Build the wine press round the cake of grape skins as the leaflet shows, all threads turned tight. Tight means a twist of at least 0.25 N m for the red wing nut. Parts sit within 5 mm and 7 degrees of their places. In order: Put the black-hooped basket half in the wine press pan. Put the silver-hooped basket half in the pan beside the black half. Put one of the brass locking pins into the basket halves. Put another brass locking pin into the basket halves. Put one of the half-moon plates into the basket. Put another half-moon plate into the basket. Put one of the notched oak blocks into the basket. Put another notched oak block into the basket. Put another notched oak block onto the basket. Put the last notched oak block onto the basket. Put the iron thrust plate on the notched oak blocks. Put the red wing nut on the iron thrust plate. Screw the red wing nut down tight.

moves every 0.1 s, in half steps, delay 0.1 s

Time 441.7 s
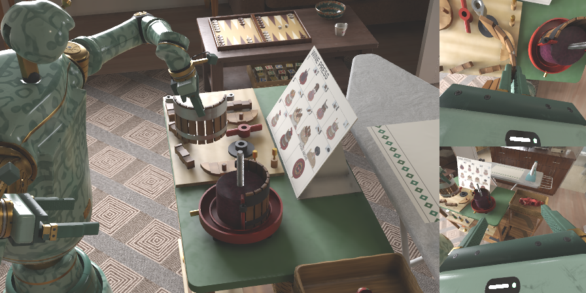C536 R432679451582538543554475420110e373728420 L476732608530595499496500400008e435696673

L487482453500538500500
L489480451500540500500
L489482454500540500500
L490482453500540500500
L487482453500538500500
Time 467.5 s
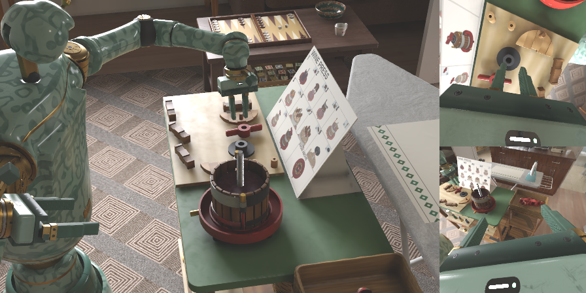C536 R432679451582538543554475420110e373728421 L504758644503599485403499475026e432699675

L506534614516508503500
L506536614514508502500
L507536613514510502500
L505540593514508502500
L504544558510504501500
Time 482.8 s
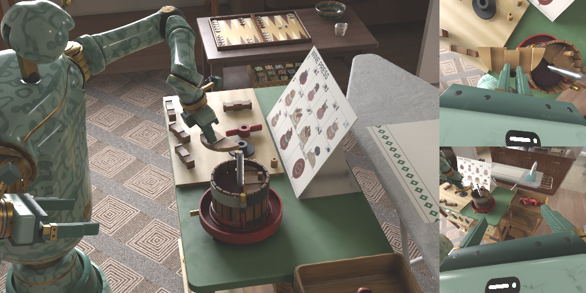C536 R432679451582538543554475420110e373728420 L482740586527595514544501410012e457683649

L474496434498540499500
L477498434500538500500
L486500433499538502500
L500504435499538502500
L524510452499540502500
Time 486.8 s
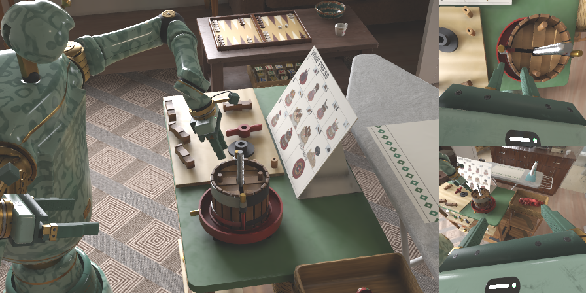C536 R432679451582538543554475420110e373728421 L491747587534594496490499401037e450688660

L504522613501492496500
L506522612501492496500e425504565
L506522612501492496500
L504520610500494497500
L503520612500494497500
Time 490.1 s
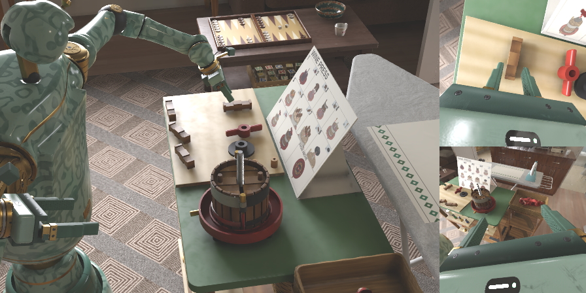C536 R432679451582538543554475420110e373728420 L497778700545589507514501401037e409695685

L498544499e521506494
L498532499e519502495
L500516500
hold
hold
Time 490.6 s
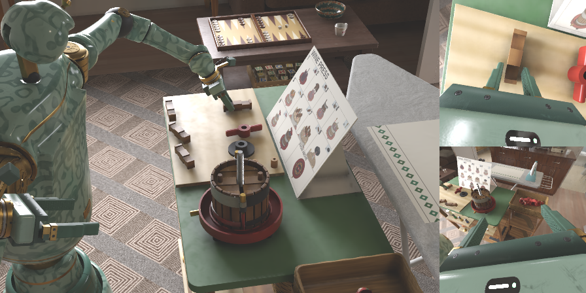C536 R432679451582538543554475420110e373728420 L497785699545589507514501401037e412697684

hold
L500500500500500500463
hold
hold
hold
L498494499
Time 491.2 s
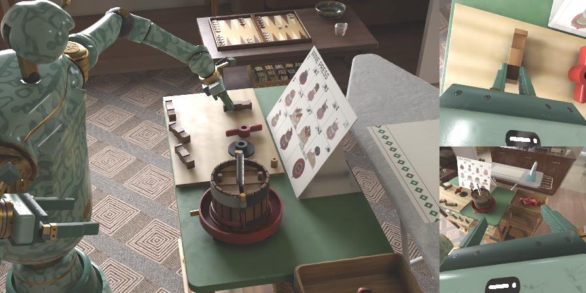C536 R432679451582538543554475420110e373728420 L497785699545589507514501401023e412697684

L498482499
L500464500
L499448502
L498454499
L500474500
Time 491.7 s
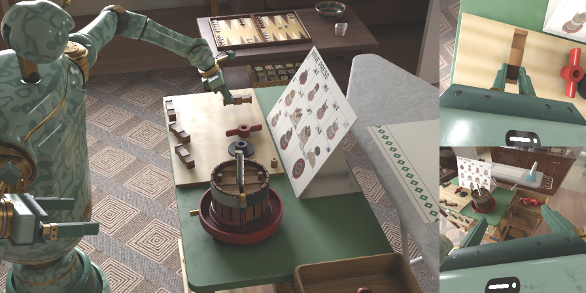C536 R432679451582538543554475420110e373728420 L497776699545589507514501401023e408695685

hold
hold
hold
L498490477
L498482449
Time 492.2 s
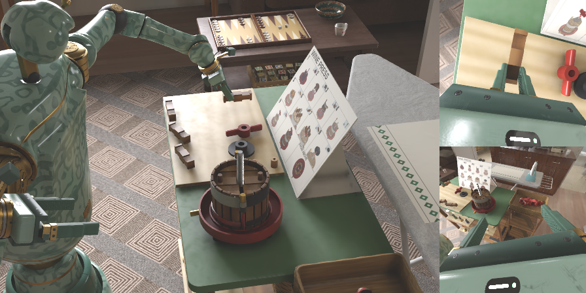C536 R432679451582538543554475420110e373728420 L497775698545589507514500401023e407694686

L499470421500502500500
L498462402
L498460391500502500500
L497458388500502500500
L497458388499504502500
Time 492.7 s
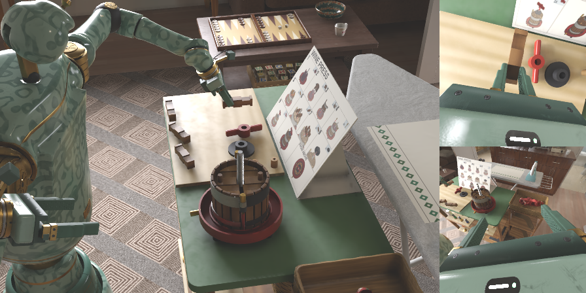C536 R432679451582538543554475420110e373728420 L497766673546589507513501401023e405693686

L497460388
L498460391
L499458389500502500500
L497460388500504500500
L497460388e561486480
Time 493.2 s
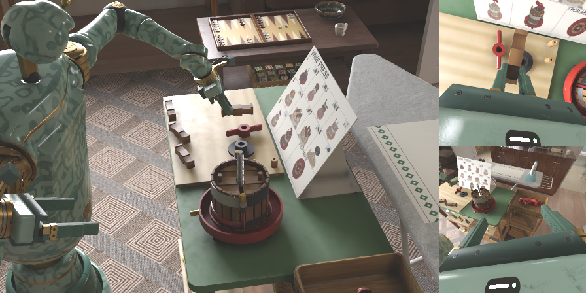C536 R432679451582538543554475420110e373728420 L496755644546589505510501401023e414693684

L498460391
L498458391499502502500
L497460388499504502500
L499458389
L497458388500502500500
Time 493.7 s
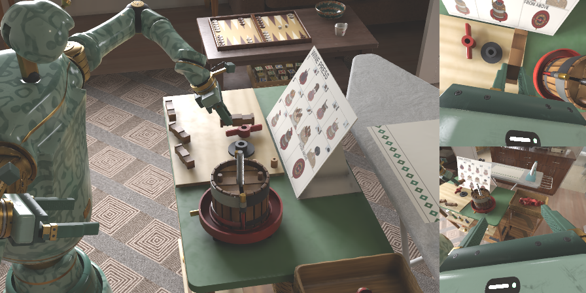C536 R432679451582538543554475420110e373728421 L496744614546589504508500400023e433688674

L496460390500502500500
L497468388
L500484388500502500500e575478420
L502512389500504500500e570492413
L504536399e560512412
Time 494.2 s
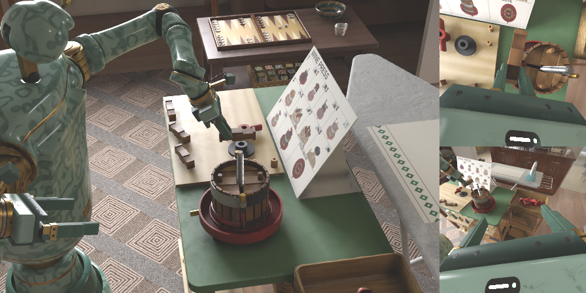C536 R432679451582538543554475420110e373728421 L495739585546589504507501400023e454683654

L503544422e545522428
L502538444
L501522474
L499508492
hold
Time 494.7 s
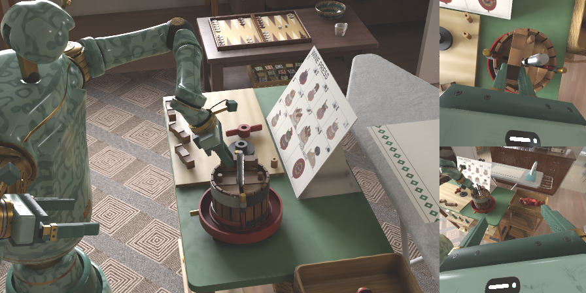C536 R432679451582538543554475420110e373728420 L496747572546589503506500400023e461687642

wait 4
L500500503
hold
L499498502
hold
hold
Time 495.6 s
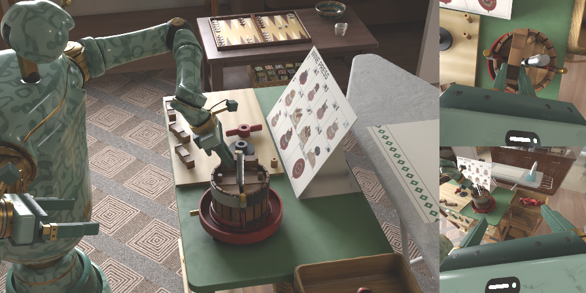C536 R432679451582538543554475420110e373728420 L496747573546589503506500400023e461687642

L498514499498502499500
L500528497
L500528497500502500500
L500516497
L498512499
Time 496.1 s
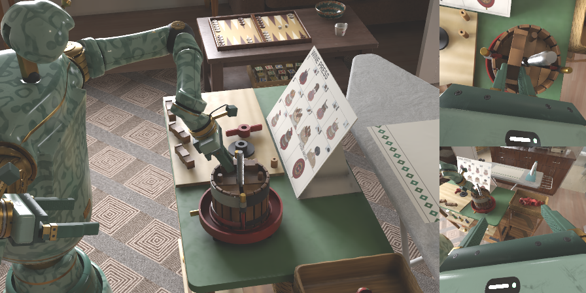C536 R432679451582538543554475420110e373728420 L496752572546589502505500400023e461690642

L499512502
L499510502
L499506502
hold
L500500500
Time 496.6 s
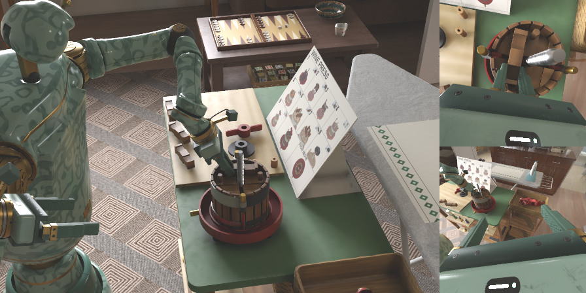C536 R432679451582538543554475420110e373728420 L496754572546589502505500400023e461692642

L500500500
hold
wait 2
L499500502500500500510
L500500500500500500508
hold
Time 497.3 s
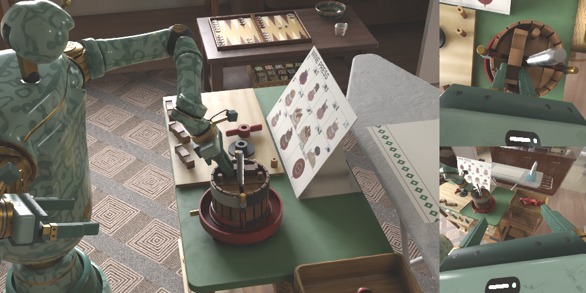C536 R432679451582538543554475420110e373728420 L496754572546589502505500400033e461692642

L498498499
L497490500
L499474502
L500450503
L500420500
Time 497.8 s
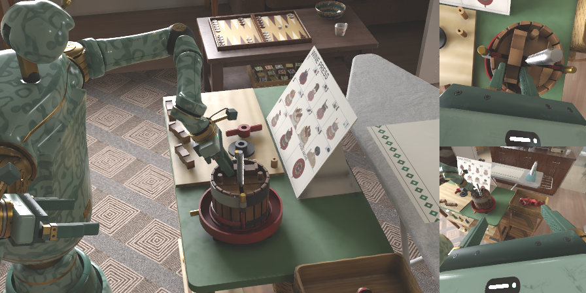C536 R432679451582538543554475420110e373728421 L496751572546589502505500400031e461689642

L494412508500504500500
L484428526500512503500
L474464546500524503500
L464506564499532504500
L458536575500538506507
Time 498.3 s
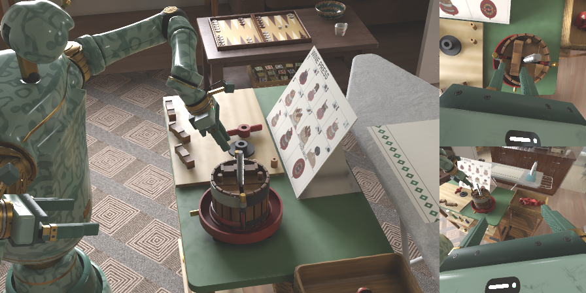C536 R432679450582538543554475420110e373728421 L492735579545589496492500400031e453683655

L456546578502540507500
L455548575502540507500
L454548576502538507500
L454548576502538504500
L453546575502538504500
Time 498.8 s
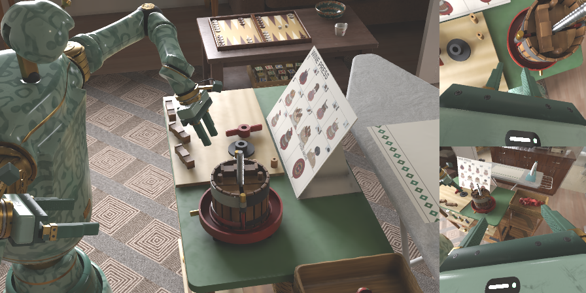C536 R432679451582538543554475420110e373728421 L481747599536592483458500409038e430691677

L453546575503540505500
L453546575503540505500
L450548575503540505500
L450546575505540504500
L450548575506540505500
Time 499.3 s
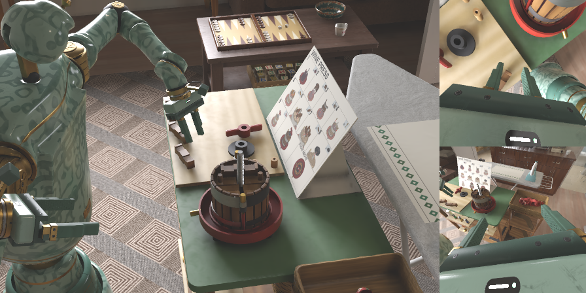C536 R432679451582538543554475420110e373728421 L468760619525593474429500430038e405693686

L450550575506540505500
L459552562505534504500
L472552542503524503500
L486540522502514501500
L494520510
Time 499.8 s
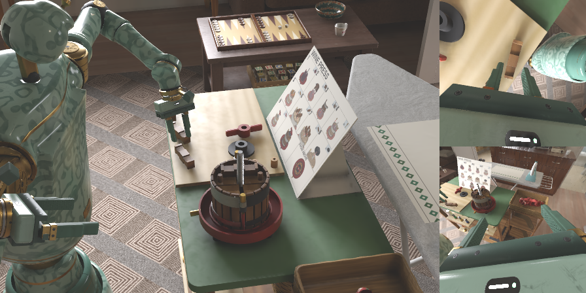C536 R432679451582538543554475420110e373728421 L458773634514595472412499453038e395692687

hold
hold
hold
hold
hold
L500500497
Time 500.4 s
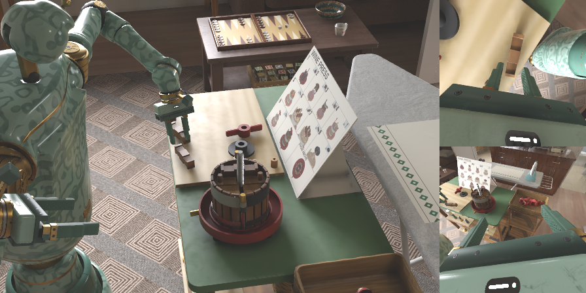C536 R432679451582538543554475420110e373728420 L457774635514595472411499454038e395692687

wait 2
L500498500
hold
L500502500
L499516502
L499532502
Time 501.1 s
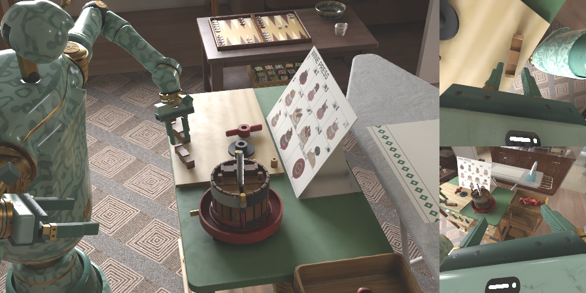C536 R432679451582538543554475420110e373728421 L457776635513595472411499454038e396692687

L499542502
L500542500
L500530500
L500518500
hold
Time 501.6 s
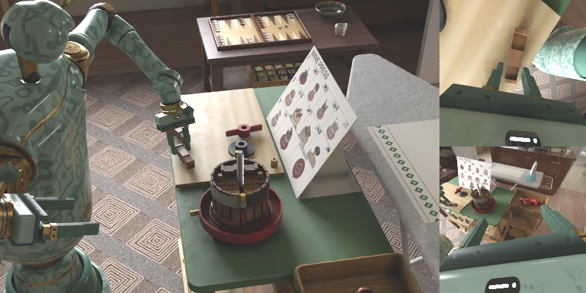C536 R432679451582538543554475420110e373728420 L457785635513595472411499454038e400694687

hold
hold
L500500500501500498462
hold
L500500500500500500500
hold
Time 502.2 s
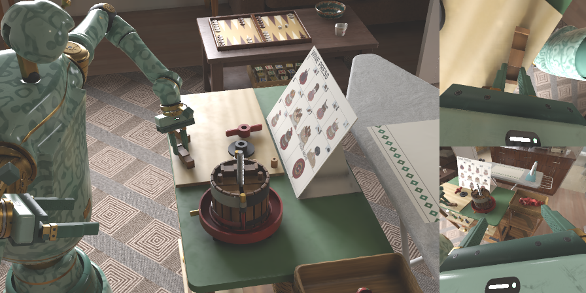C536 R432679451582538543554475420110e373728420 L457785635514595473411500454023e400694687

L500492500
L499480502
L497466500
L498450499
Re500498500 L500454500e477500502
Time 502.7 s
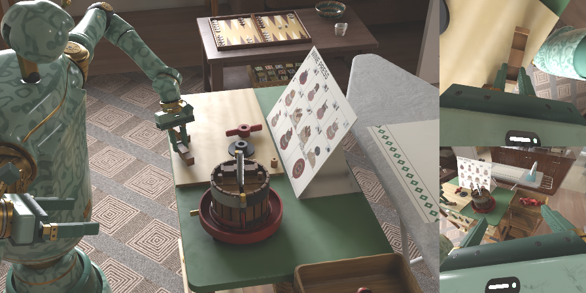C536 R432679451582538543554475420110e373728421 L457780635514595472411500454023e397693687

L500476500
hold
hold
hold
L504470493500492500500
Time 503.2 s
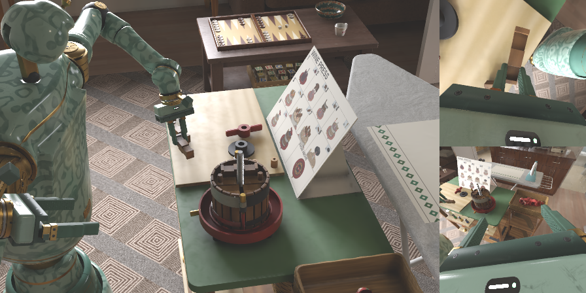C536 R432679451582538543554475420110e373728421 L457776635514595472411500454023e395693687

L511442481500482500500
L526428454500474500500
L538428430500472500500
L545432415500470500500
L548436412500468500500
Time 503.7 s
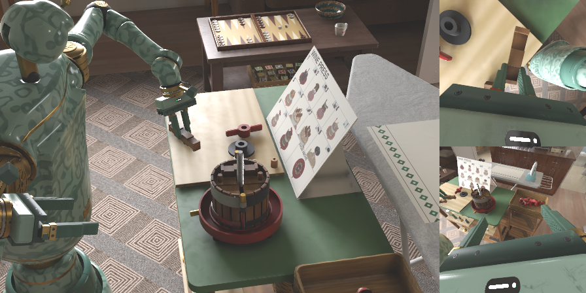C536 R432679451582538543554475420110e373728421 L464761624519595476421500438023e405692686

L548438412500468500500
L548438412500468500500e613478459
L546440411498468499500
L546438411498468499500
L543438411500468500500
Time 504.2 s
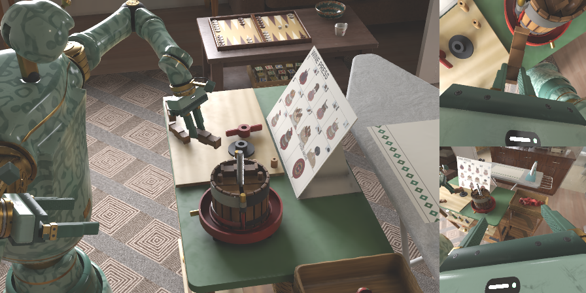C536 R432679451582538543554475420110e373728421 L476745601525595482443500418023e434687674

L543436411500468500500
L543438411500468500500
L542438413498468499500
L540438411498468499500
L539442410500468500500
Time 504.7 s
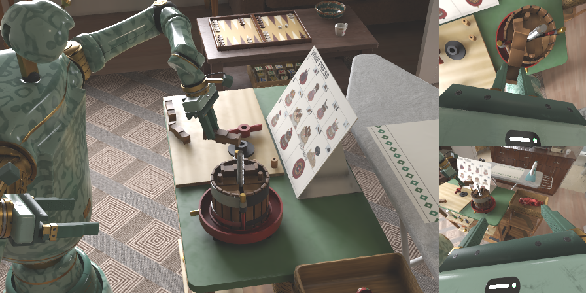C536 R432679451582538543554475420110e373728421 L488728577529595491470500405023e455677650

L540464408501470498500
L539496413500470497500
L528548442498468499500
L512588473498470499500
L504594495498480499500
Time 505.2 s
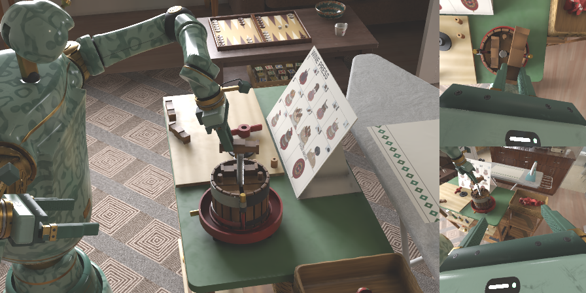C536 R432679450582538543554475420110e373728421 L497729557530595500498500400023e465678628

L499582502
L499564502
L499548502
L500528503
hold
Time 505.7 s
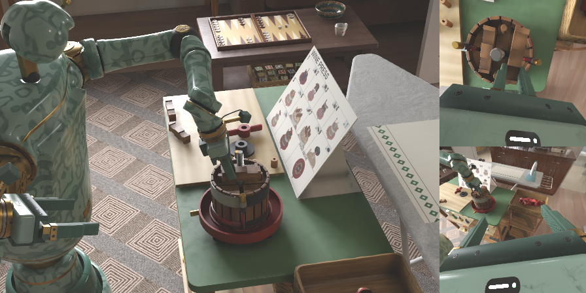C536 R432679451582538543554475420110e373728421 L497746557530595501504500400023e466687627

L499500502
hold
hold
hold
L499514504
L498528506501498498500
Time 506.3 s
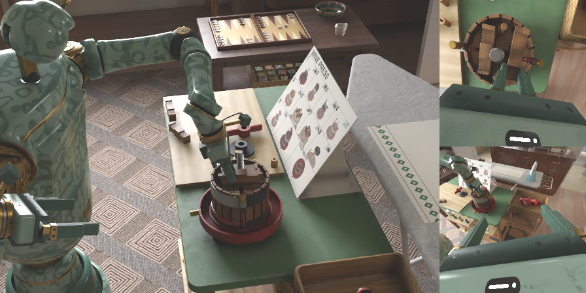C536 R432679451582538543554475420110e373728421 L497748557530595501504500400023e466688628

L499528504
L499518502
L499514502
L499512502
L500510500
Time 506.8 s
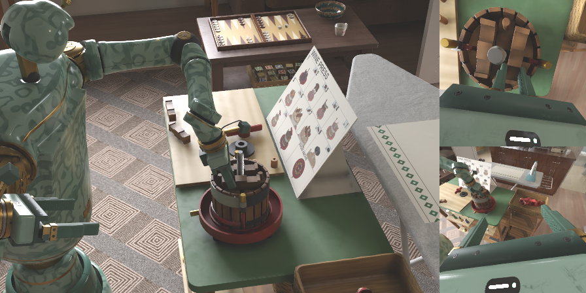C536 R432679451582538543554475420110e373728421 L497754558531595502505500400023e466691628

L500506500
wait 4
L499500502
hold
hold
hold
L499500502500500500510
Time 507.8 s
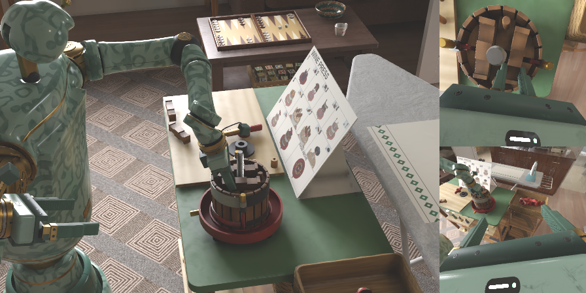C536 R432679451582538543554475420110e373728421 L497755558531595502505500400023e466692628

L499500502500500500508
hold
hold
L498492499
L498480499
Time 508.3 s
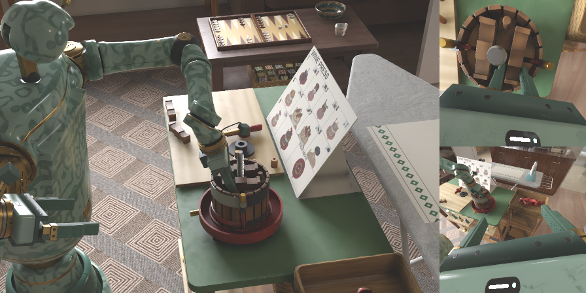C536 R432679451582538543554475420110e373728421 L497754558531595502505500400031e466691628

L500456500
L500428500
L495412506500502500500
L492410516500506500500
L481436541500512500500
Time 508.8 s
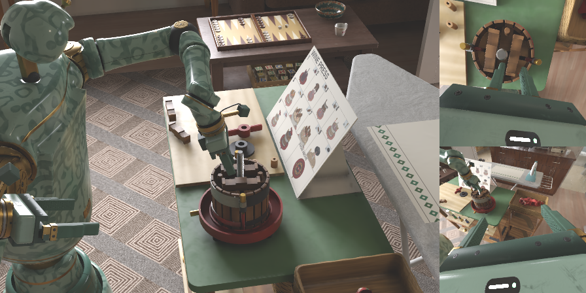C536 R432679450582538543554475420110e373728421 L496736560532595501503500400031e465681630

L470482574500518500500
L463518594500524500507
L459532599500526503500e446516608
L457536597500526503500
L457536597502526501500
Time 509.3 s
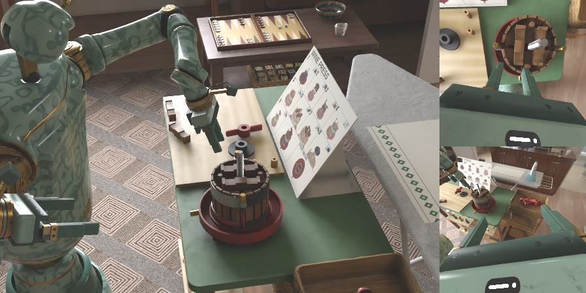C536 R432679451582538543554475420110e373728420 L487739582531595494482500402038e453682656

L459536599500526500500
L459536599500526500500
L457536597502526501500
L457536597502526501500
L459534596500526500500
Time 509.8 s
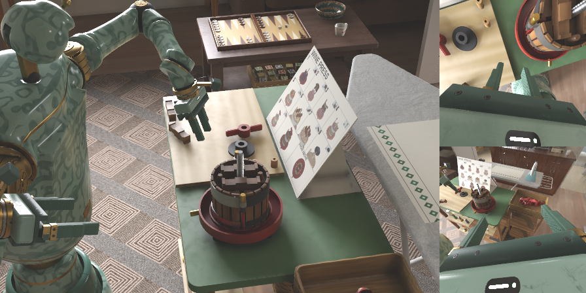C536 R432679451582538543554475420110e373728420 L476748608528595487459500409038e426689679

L459534596500524500500
L459534596502524501500
L457536597502526501500
L459534596500526500500
L459534596500526500500e400506507
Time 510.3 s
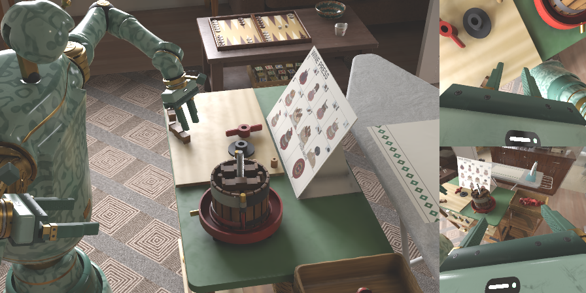C536 R432679451582538543554475420110e373728420 L465757633525595481439500421038e395692687

L459534599500526500500e410504498
L460534597500526500500e423502495
L460536597502526501500e440496494
L460538594502528501500e455496494
L464544580502524501500
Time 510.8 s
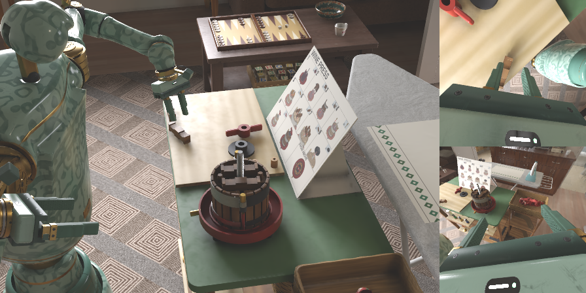C536 R432679451582538543554475420110e373728421 L454767659519595476422499437038e376692686

L480544549501514498500
L491536524503506500500
hold
hold
L500498500500500500500
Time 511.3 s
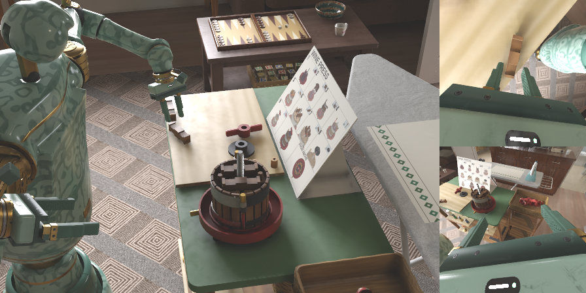C536 R432679451582538543554475420110e373728421 L451774666517595475418500443038e376692686

hold
hold
L500516500
L499532502
L499542502
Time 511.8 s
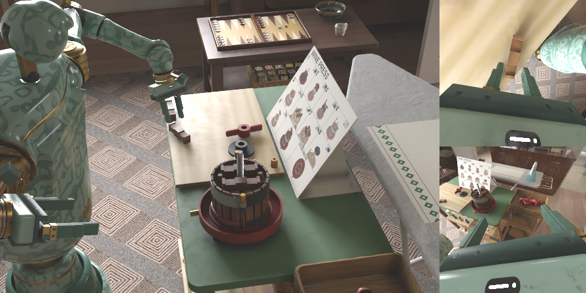C536 R432679451582538543554475420110e373728421 L451777666517595475418500443038e377693686

L500542500
L500532500500502500500
L500518500
L500506500
hold
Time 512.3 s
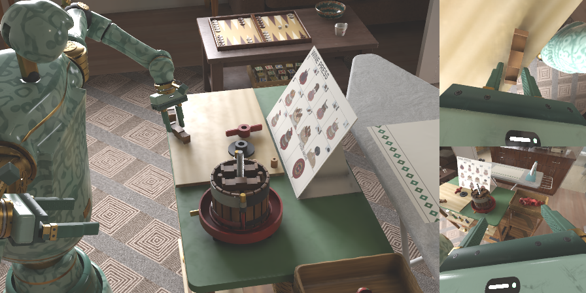C536 R432679451582538543554475420110e373728421 L451784666517595475417499444038e381693687

hold
L500500500500500500462
hold
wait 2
L500496500
L500486500
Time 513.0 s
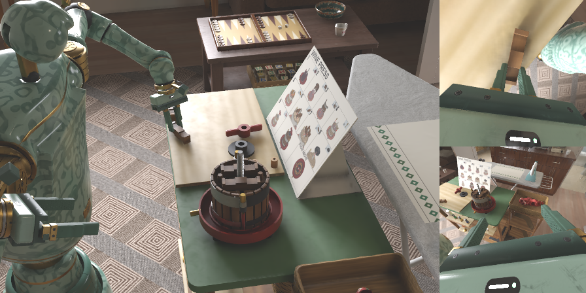C536 R432679451582538543554475420110e373728421 L451784666517595475417499444023e381693687

L497474500e481504497
L497458500
L498450499
L500464500
hold
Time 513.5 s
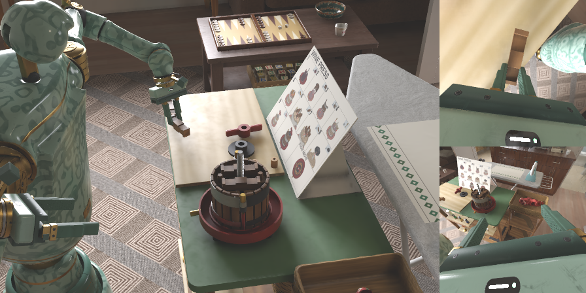C536 R432679451582538543554475420110e373728421 L451775666517595475417500444023e376692686

hold
hold
L505490478500502500500
L512482455500506500500
L521472429500512500500
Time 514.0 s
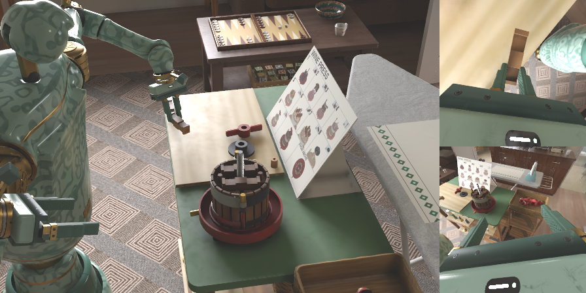C536 R432679451582538543554475420110e373728421 L452774663516595475417499444023e378692687

L526466410500514500500
L529462399500516500500
L529462397498516499500
L529462397498516499500
L529462397498514499500
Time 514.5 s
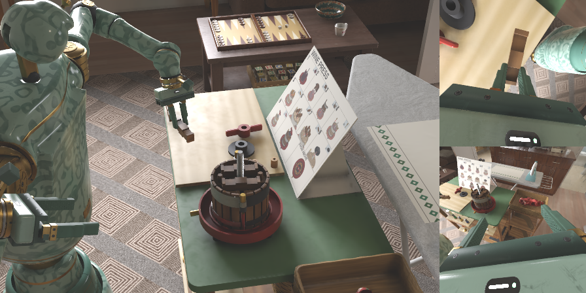C536 R432679451582538543554475420110e373728421 L459765639513595473410500456023e393692687

L529460397499516502500
L529460399499516502500
L530462399500516500500e600494477
L529462399498514499500e601486467
L530460399498514499500e603482456
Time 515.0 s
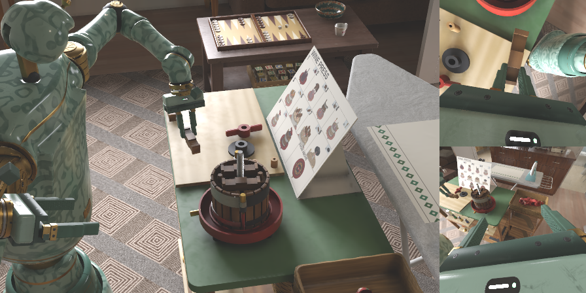C536 R432679451582538543554475420110e373728421 L467755612509595471405499469023e419691682

L529462399498516499500e599480450
L529462397498516499500
L531462398498514499500
L532462399498514499500
L538466404498516499500
